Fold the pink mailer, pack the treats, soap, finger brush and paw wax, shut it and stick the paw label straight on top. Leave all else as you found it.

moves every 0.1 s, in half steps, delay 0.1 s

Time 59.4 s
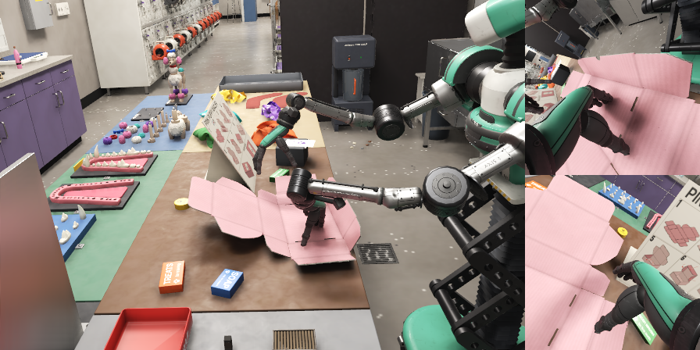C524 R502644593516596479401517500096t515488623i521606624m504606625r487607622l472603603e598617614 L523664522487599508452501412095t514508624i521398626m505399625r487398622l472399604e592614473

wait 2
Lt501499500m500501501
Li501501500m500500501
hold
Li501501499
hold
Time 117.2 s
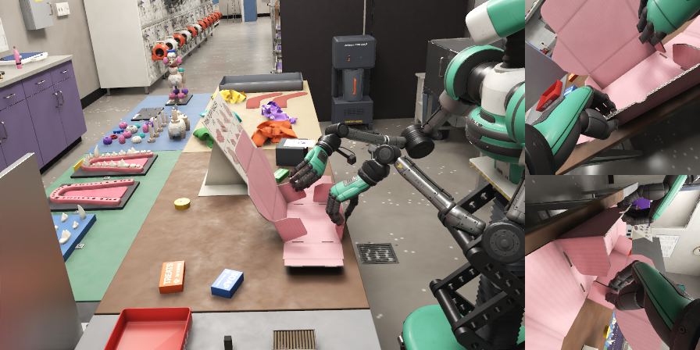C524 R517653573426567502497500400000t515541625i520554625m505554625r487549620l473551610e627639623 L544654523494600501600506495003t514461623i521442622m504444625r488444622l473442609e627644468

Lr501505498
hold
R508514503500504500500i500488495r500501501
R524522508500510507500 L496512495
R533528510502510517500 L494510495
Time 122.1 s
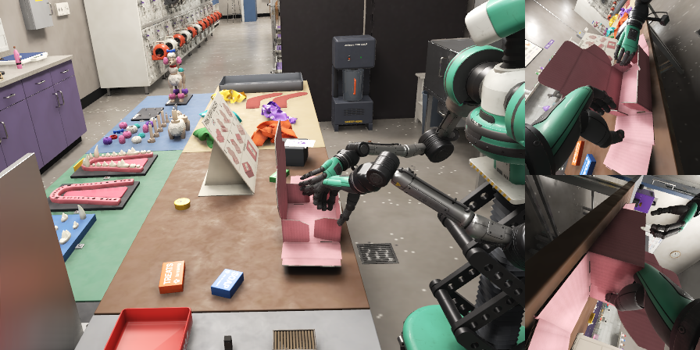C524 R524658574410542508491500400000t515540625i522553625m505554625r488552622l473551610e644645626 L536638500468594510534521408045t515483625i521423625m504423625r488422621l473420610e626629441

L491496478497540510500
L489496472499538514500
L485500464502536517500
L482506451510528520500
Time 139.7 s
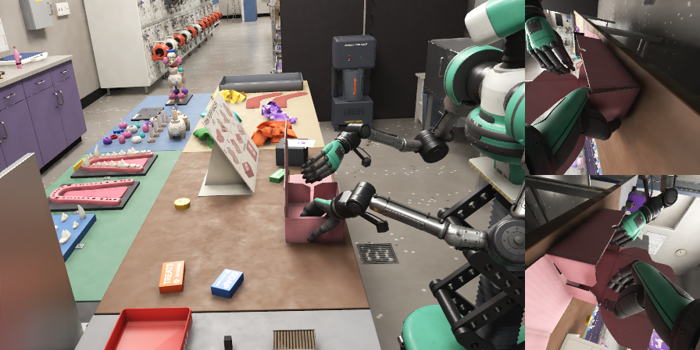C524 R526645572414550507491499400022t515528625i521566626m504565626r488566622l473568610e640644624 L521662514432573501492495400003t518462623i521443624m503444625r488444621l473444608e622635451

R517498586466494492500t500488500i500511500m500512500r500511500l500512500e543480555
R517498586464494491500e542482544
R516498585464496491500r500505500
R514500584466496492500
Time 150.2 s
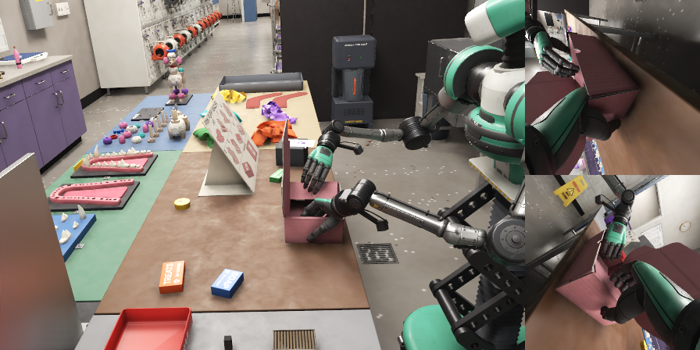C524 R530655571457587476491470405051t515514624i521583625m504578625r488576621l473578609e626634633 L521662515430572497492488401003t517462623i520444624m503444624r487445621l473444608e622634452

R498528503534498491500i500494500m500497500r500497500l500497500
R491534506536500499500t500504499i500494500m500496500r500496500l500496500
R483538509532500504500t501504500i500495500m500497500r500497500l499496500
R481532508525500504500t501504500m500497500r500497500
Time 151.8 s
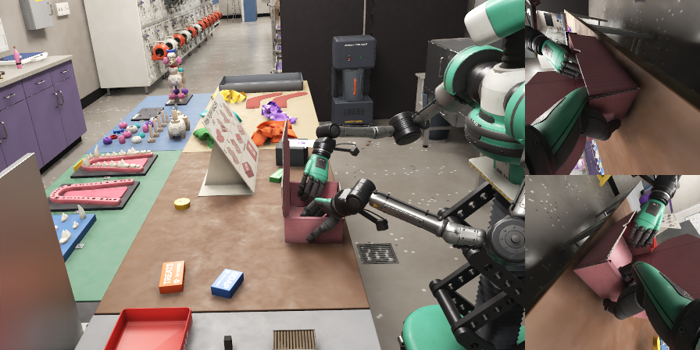C524 R528664574463593506491503400025t515529623i521570625m504568625r488565621l473567609e618629631 L521662515430572497492487401003t517462623i520444624m503444624r488445620l473444608e621634452

Rt500501500i500499500m500499500
Rt501500500i500499500 L500508500
hold
Rt500501500m500498500r500499500l500499500
Rt500501500 Lt503470484m501508496
Rt499500500
Rl500499500
R499500502
hold
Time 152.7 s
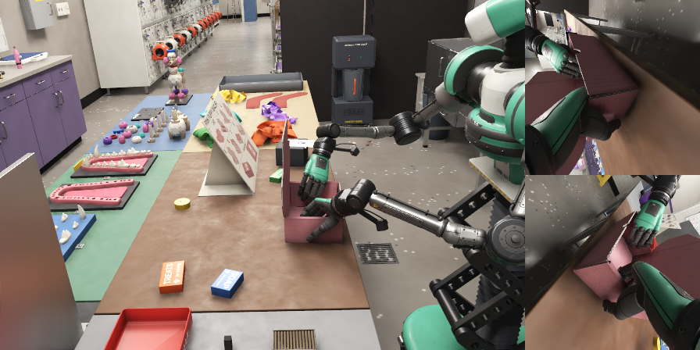C524 R528664574463593506491503400027t515527624i521571625m504568626r488564621l473565609e618629631 L521662515430572497492487401003t517462623i520444624m504444624r488445620l473444608e621634452

hold
R499500504496500499500t500502500i500498500
R498498506492500501500t501511498i500493499m500496499
R500500507489500502500t502521493i500488497m500493497
R500500507489500502500t503530488i499482495m500489496r500496499
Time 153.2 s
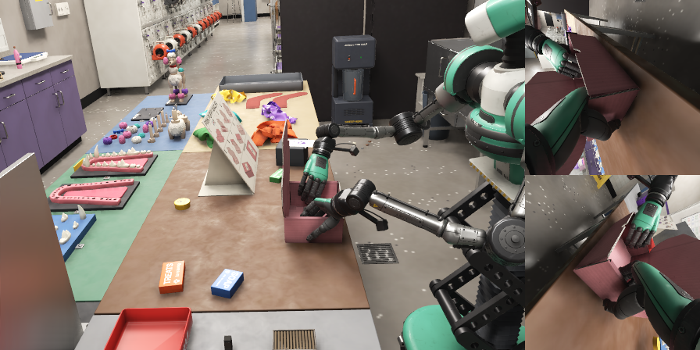C524 R528664574462593503491500400024t515529624i521570625m504568626r488564621l473565609e618630631 L521662515430572497492487401003t517462623i520444624m504444624r488445620l473444608e621634452

R500500507489502502500t503529488i499482495r500495498
R500500507489502502500t503529488i499480494m501487496r501494498l500499500
R501500506487500500500t504529488i500481494m501487496r501494498l500498500
R500500503488500499500t505528487i500483494m501488496l500497500
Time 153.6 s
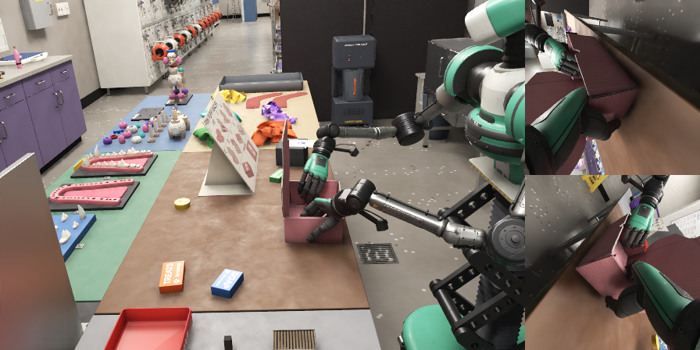C524 R528664576461592496491492401011t514537622i520563624m504563625r488562620l473565609e621631633 L521662515430572497492488401003t517462623i520444624m504444624r488445620l473444608e621634452

R498500499493500500500t505527487i500486495m500490496r500495499l500496500
Rt505527486i499486495m500490496r500498500l500496500
Rt505528486l500498500
R501498496t505529485i499485494m500489496r500497499l500497499
Rt505530484r500496499l501497499
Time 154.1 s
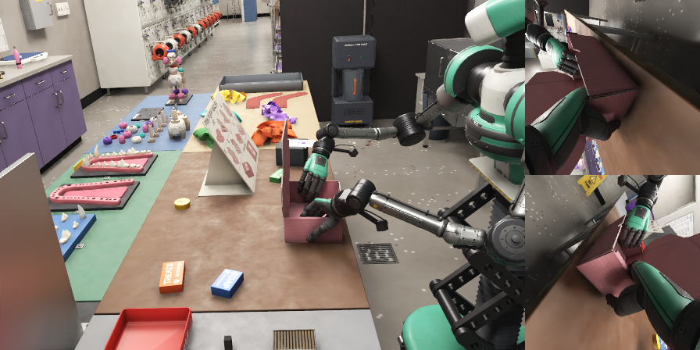C524 R528664576462592493491488401003t515540621i521558623m504559624r488560620l472562609e622631633 L521662515430572497492488401003t517462623i520444624m504444624r488446620l473444608e621634452

R502502494505502506500t504524489i500488496m500491497r500497499
R503506492514504518500t504519492i500491497m500492497l501498500
R506508492519506527500t504515494i500493498m500494497l501499500
R506510492522506534500t503513496i500495499m500495498r500499500
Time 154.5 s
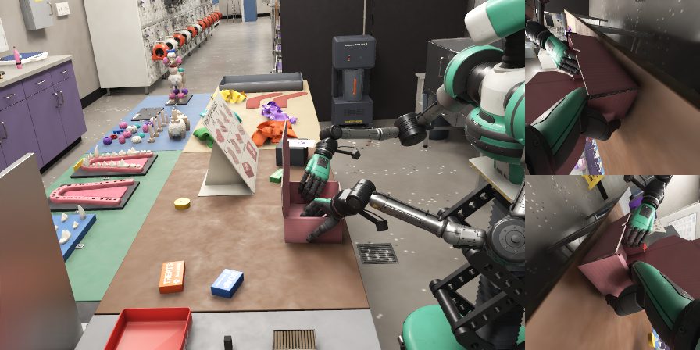C524 R528665576455589499490494401004t515539622i520558624m504558625r488559620l473560609e623632634 L521662515430572497492488401003t517462623i520444624m504444624r488445620l473444608e621634452

R505512494521504536500t503512496i500497499m501496498l500499500
R502512494517502538500t503511496
R501514496511500531500t502510496i500498499
Rt499510497m500497499
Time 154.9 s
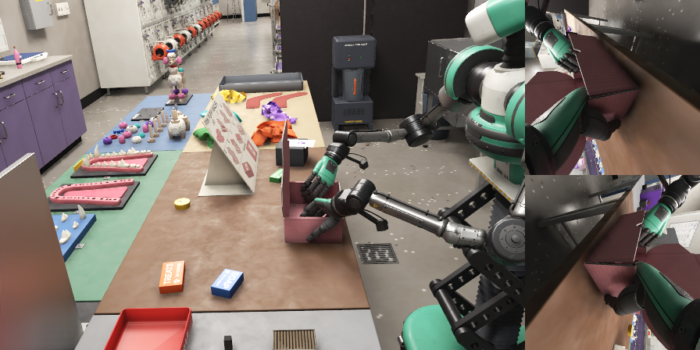C524 R528665576438577510488503401005t517538623i521558624m504558625r488559621l473560609e629633636 L521662515430572497492487401003t517462623i520444624m504444624r488445620l473444608e621634452

R501518498t498511496i500497499m500498499
Rm500497499
R501518498
R500516500t499514495i500495499m500496499 L499508502502500501500t504471486i500513495m501507497
R492512501501496508500t500523491i500491497m500494498r500499500l500499500 L497508500504500501500t503472487i500512495r500503498
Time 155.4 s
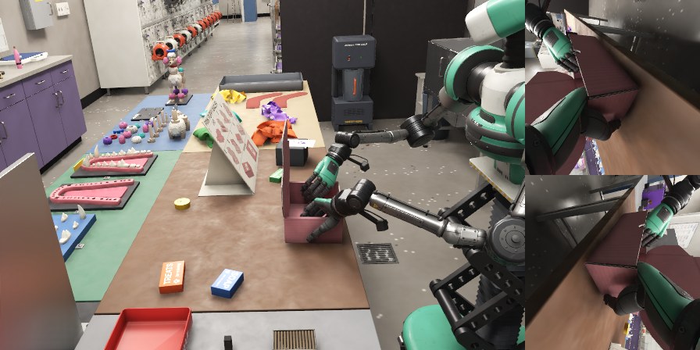C524 R528664575434574512488505401005t518537623i521558624m504557625r488559620l473559609e630634636 L521662515430572497492487401003t517462623i520444624m504444624r488445620l473444608e621634452

R483508502501494508500t500524490 L494506498508502499500t503474488m501506498
R472508504501492508500t500524489i499490496m500493497 L490504497511502498500i500511496l500499500
R465508503501492508500r500499500l500499500 L485504496510502500500t503475488i500510496m500505498r500502499
R462508504500492507500i499489496 L478504499509500502500t502475489
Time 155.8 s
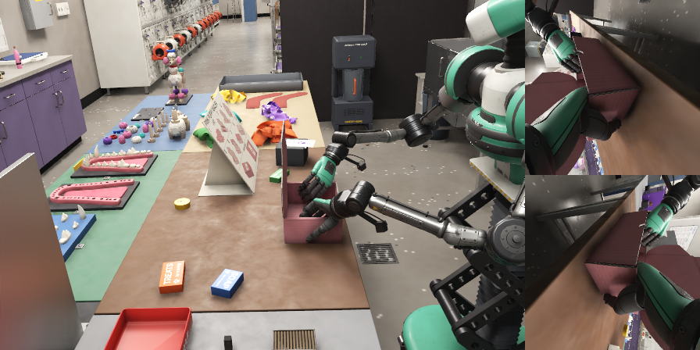C524 R525664576434574511491506401004t519539623i521557624m504557625r488558621l473558609e628633635 L520662514431572500492492401004t518463623i521444624m505444625r487446620l473444608e621634452

R462508504500492507500t500523490 L473506499506498502500t502475489i499509496m500504498
R464510505500492507500 L469506501504496501500r500501500
R465510503500492507500 L470506500503496502500
R475510503 L480506500
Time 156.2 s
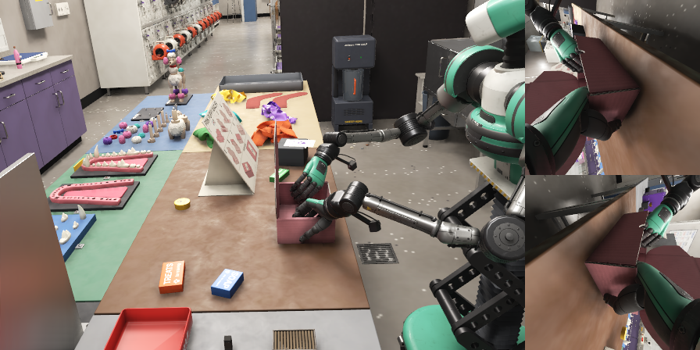C524 R518664576433574508494506400004t519538623i521557624m504557625r488558621l473558609e623632633 L515662514431573498496494400004t518463623i520444624m504444625r487445620l473444608e619634454

Lm500505497r501503499l500499500
L496506499
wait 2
R496514502t499512495i500495498m500496498 L496510499t501487496i500504499m500503499r500501499
R496516502t499500500i500500501m500499500 L496512499t500499500i500500501m500500501r499500500
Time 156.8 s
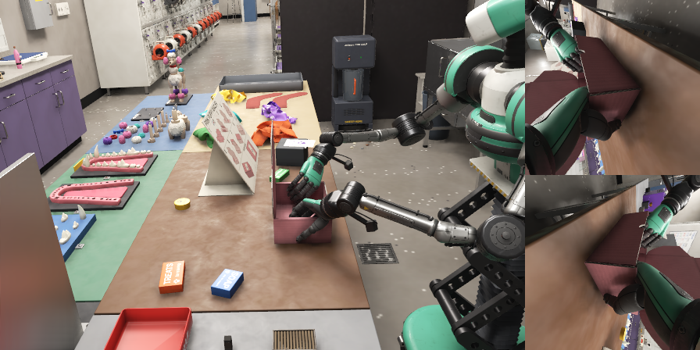C524 R516664576433574508495506400004t519538623i521557624m504557625r488558621l473558609e621631632 L514662515431572497497494400004t518463623i520444624m504444624r488445620l473443608e618634455

R496518502t500499500i500501500m500501500r500501500l500501500 L497514498t500501500i500499500m500499500r500499500l500499500
R498520503t500499500i500502500m500502500r500502500l500502500 L497518498t500501500i500498500m500498500r500498500l500498500
R498522503t500499500i500502500m500503500r500503500l500503500 Lt500501499i500497499m500497499r500497500l500497500
Rt500498500i500503500m500503500r500504500l500504500 Lt500502500i500497500m500497500r500497500l500497500
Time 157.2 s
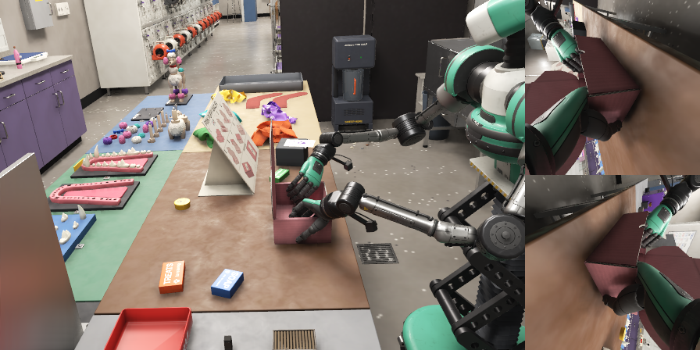C524 R516664576432573507495505400007t519536624i521559625m504558625r488558621l473559609e621631632 L514662515431572498497494400008t518466624i520443625m504443625r487444620l473442608e617634456

Rt498490500i500509500m500509500r500509501l499511500 Lt499509500i500491500m500491500r500490501l500491501
Rt496485500i500511500m500511500r500511501l499512500 Lt498513500i500488501m500488501r500488501l500489501
Rt497489500l500510500 Lt498510501i500491501r500489501l499489501
Rt498495500l500505500 Li501495501l499493500
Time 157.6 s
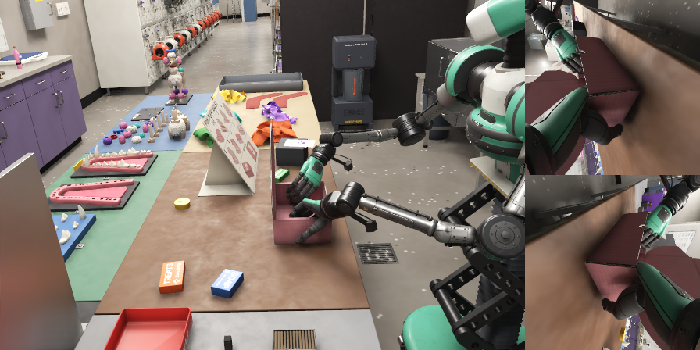C524 R516664576433573507495505400024t518527624i521567625m504566625r488567621l473568609e621631632 L514662515431573498497495400024t517473624i520434625m504434625r487435621l473433609e617634456

Lt499501500
R499518504r500501500 L496510495
R499512504 L498500496r500499500
R499506504t499500500 L501478496
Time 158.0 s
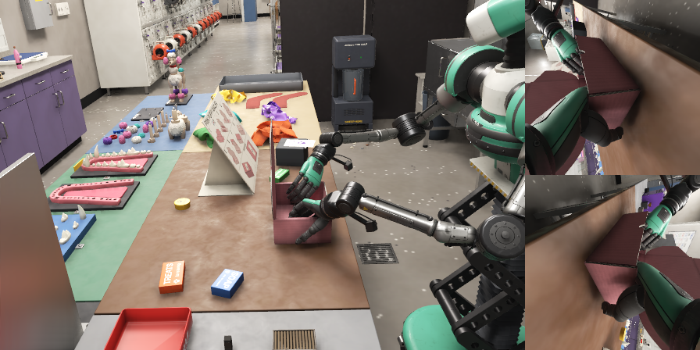C524 R516664576433574507495505400033t516522624i521571625m504571625r488572622l473573609e621631632 L514662515432573498497495400034t515478624i521429626m504429625r487429621l472426609e617634456

R499500504 L505446496
R503478502 L508418499
R506446502 L509408502
R510418500 L507426500
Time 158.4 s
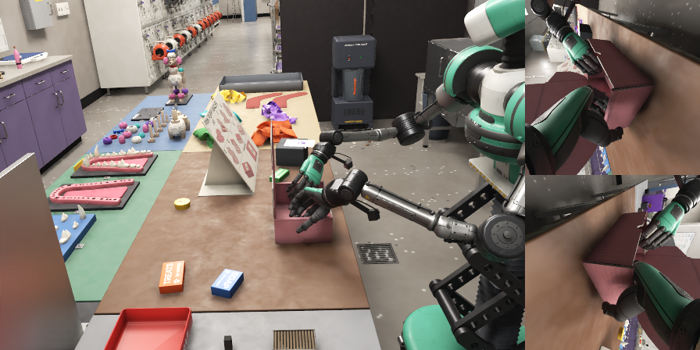C524 R516661576432573507496506400033t515522624i521571625m504571625r488572622l473573609e621631633 L515651514430572499496495400034t515478624i521429626m504429625r487428621l472426609e617632453

R511410498 L506462499
R510430497
R503464500 L500502500
R502492501
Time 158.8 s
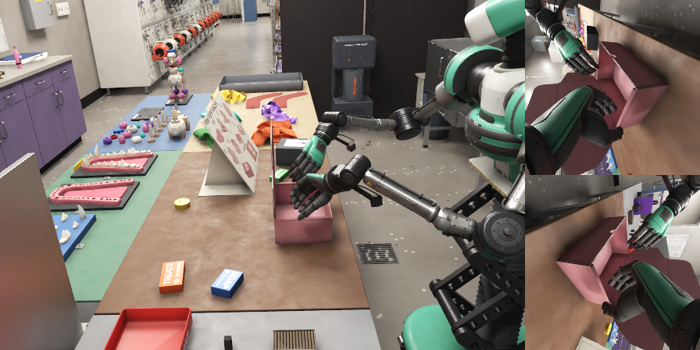C524 R518646576431572506496505400033t515522624i521571625m504571625r488572622l473573609e620627636 L516643514430572499496495400034t515478624i521429626m504429625r487428621l472426609e615630452

hold
R500500500
hold
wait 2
R501500498 L503498500
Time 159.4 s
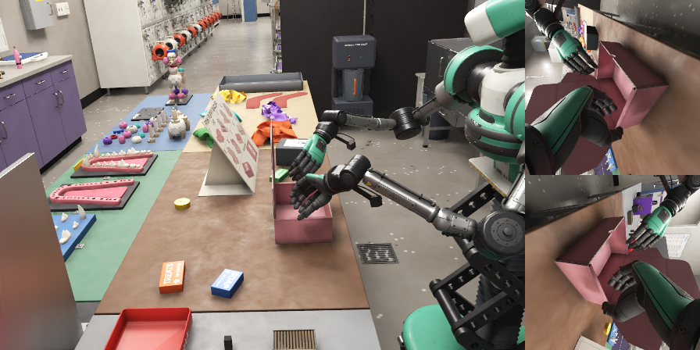C524 R518645576431572506496505400033t515522624i521571625m504571625r488572622l473573609e620627637 L516644514430572499496495400034t515478624i521429626m504429625r487428621l472426609e615630452

hold
hold
hold
R510486507497514498500t500496500i500504500m500504500r500504500l500504500 L506482492502486497500t500503501i500497500m500497500r500497500l500497500
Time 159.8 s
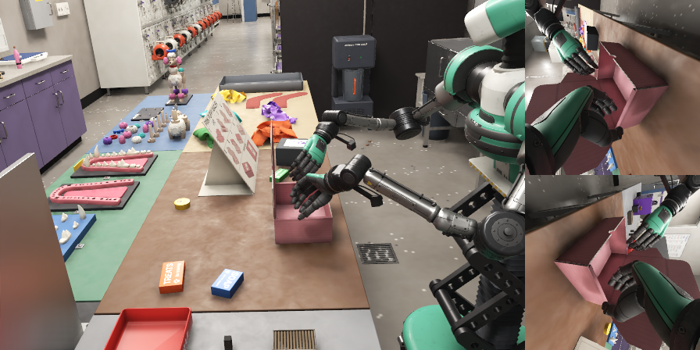C524 R518645576431572506496505400033t515522624i521571625m504571625r488572622l473573609e620627637 L516643514430572499496495400034t515478624i521429626m504429625r487428621l472426609e615630452

R519472517492528497500t500491500i500510500m500510500r500509500l500510500 L512462484508470493500t500508501i500491500m500491500r500492500l500492500
R526462522491538496500t500486500i500514500m500515500r500514500l500515500 L517450481510462493500t500513500i500486500m500486500r500487500l500486500
R527464523491538496500t500487500i500512500m500513500r500512500l500512500 L516450479510462493500t500517500i500483500m500483500r500484500l501487499
R526466522489538494500 L513454477508462493500t500517500i500484500m500484500r500484500l501488498
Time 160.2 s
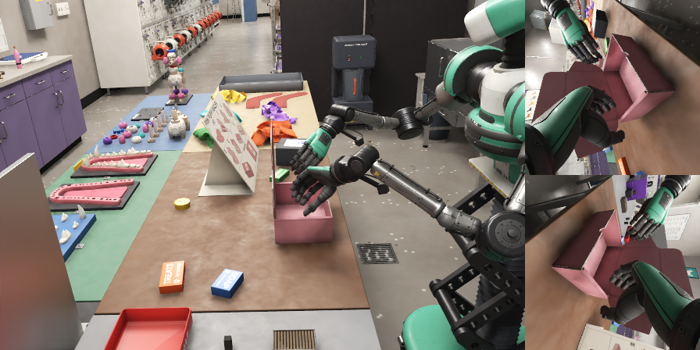C524 R521641579434573514481501402050t515515624i521580625m504580625r488580622l473583610e622627638 L518637512433574491512499401049t515485625i521421626m504421626r487421621l472418610e616630451

R523470525489538494500e518514499 L509454474508462493500
R524474528491538496500l500501500 L506456472509462492500l500496499
R527476531491538496500 L503458467509462492500l499497499
R527482533492536494500 L501460463508462493500e489498512
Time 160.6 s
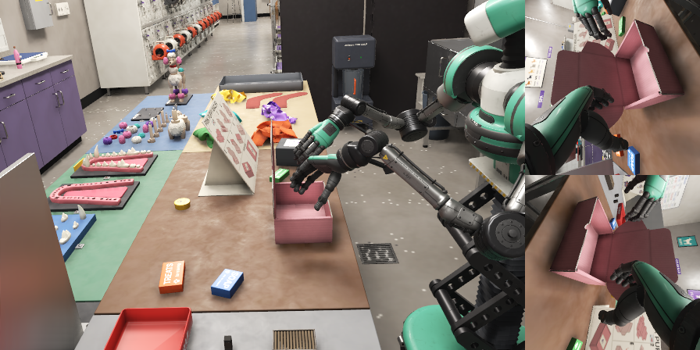C524 R526635584441577525456495410066t515506624i521587625m504588625r488587622l473588609e626629639 L521628506441578480537504407081t515501625i521406626m504405626r487405622l473406607e616630451

R528484536492536494500 L497460460508462493500
R527488538491538496500 L495460461510462493500
R527490538491538496500 L491462458509462492500
R528494539489538494500 L487464460508464493500
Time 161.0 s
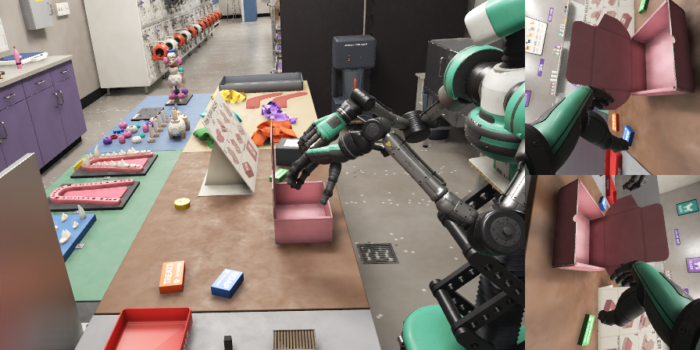C524 R533631592452581535432491428066t515506624i521587625m504588625r488587622l473590609e630631639 L521620497453583470563508423081t515502625i521406626m504405626r487405621l472404607e613629453

R527494541492538494500 L482468461508464493500
R527496543492536494500 L476470462508462493500
R527496543492536494500 L472470464508462493500
R527496543491538496500 L466474469508462493500
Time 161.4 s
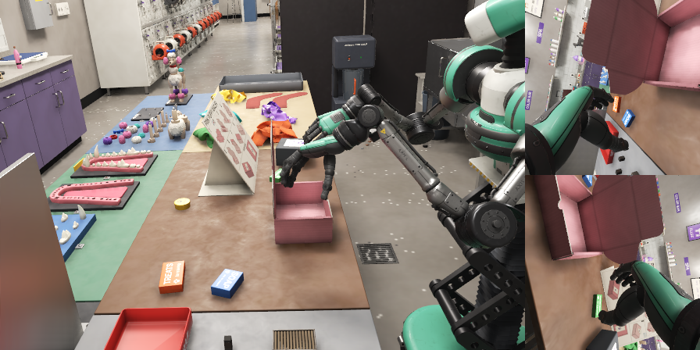C524 R539630601465585540415489448066t515506624i521587625m504588625r488587622l473590609e633633639 L517613489466587465582508443081t515502625i521406626m504405626r487405621l472404607e608625455

R527498543491538496500 L459476471509464494500
R526498545491536496500 L451480472509464494500
R528498546490536493500 L447482474508462493500
R528496546490538493500 L444484478508462493500
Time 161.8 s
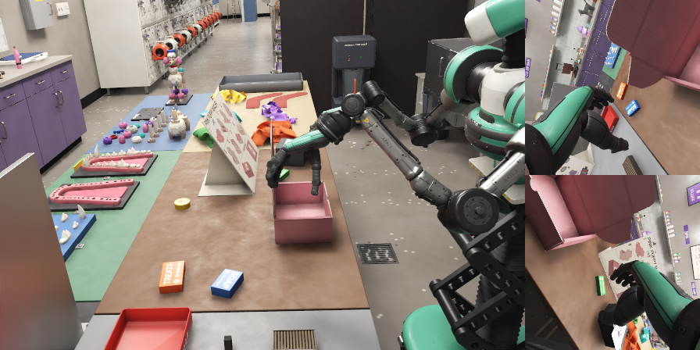C524 R545630609476588541406489469066t515506624i521587625m504588625r488587622l473590609e636634639 L510609483478591464592508463081t515502625i521406626m504405626r487405621l472404607e600619460

R529496545492538494500 L440484480508462493500
R527498543492538494500 L436486482509464494500
R529498545492538494500 L433488482509464494500
R528496546491536496500 L433488482508464496500
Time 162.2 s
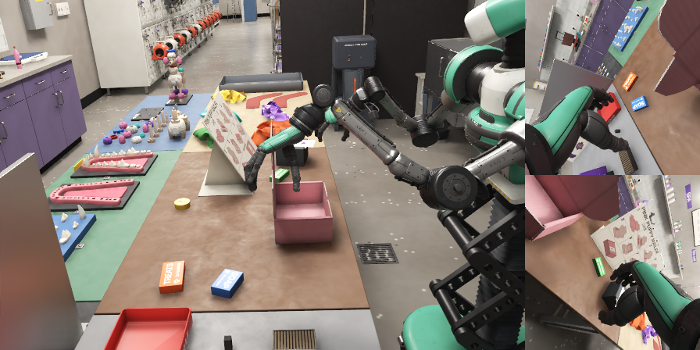C524 R551629617490591540401491496066t515506624i521587625m504588625r488587622l473590609e637635639 L499607479493594466599504489081t515502625i521406626m504405626r487405621l472404607e591609467

R526496542491534496500 L438488483506466495500
R517498528495522496500 L460492490504478498500
hold
R502498501501502498500
